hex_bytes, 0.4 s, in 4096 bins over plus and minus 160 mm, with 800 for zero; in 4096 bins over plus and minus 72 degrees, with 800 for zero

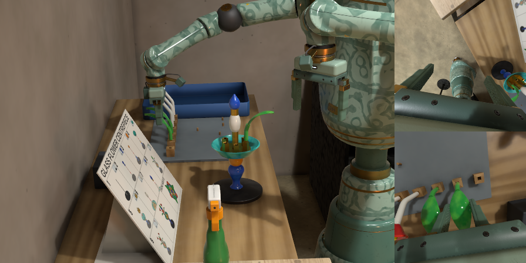R -157 727 1963, 2 100 1, -1 1 -100, 40. L 258 486 1330, 1 100 0, -71 0 70, 110. Base. Camera 847, -2 37 93, 100 4 0

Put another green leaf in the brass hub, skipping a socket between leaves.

8207F87948007DB803B46800800800800800800000800800800
